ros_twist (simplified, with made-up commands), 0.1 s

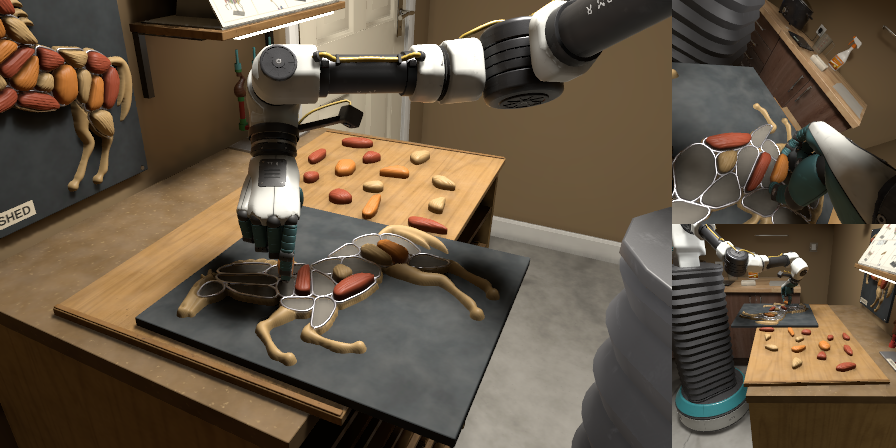R 360 -441 77, 0 1 -100, 20 98 1, 27, tips 14 18 124, 15 74 125, 6 45 64, -10 42 57, -22 41 52. Base. Camera 414 189 471, -16 -86 -47, -98 19 -1

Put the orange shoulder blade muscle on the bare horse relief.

twist: {linear: {x: 0.002, y: -0.011, z: -0.050}, angular: {x: -0.07, y: -0.01, z: -0.08}}
gripper: {position: 0.012}
thumb: {thumb_x: 0.010, thumb_y: 0.000, thumb_z: -0.001}
index: {index_x: 0.000, index_y: 0.000, index_z: 0.000}
middle: {middle_x: 0.000, middle_y: 0.000, middle_z: 0.000}
ring: {ring_x: 0.000, ring_y: 0.000, ring_z: 0.000}
little: {little_x: 0.000, little_y: 0.000, little_z: 0.000}
cmd_vel: {linear: {x: 0.000, y: 0.000}, angular: {z: 0.00}}
